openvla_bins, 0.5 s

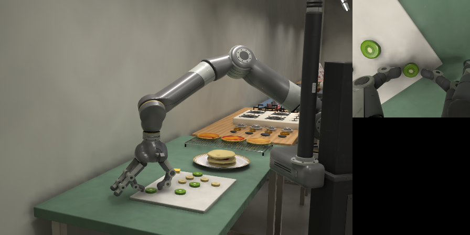R -88 248 1422, -2 99 17, -93 4 -37, 44, tips 0 -35 158, 30 124 157, 0 33 160, -30 123 159. Base. Camera 510, 1 -99 -17

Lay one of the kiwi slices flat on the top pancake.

128 129 128 128 128 128 47 128 136 128 128 128 128 128 119 128 128 128 128 128 128 128
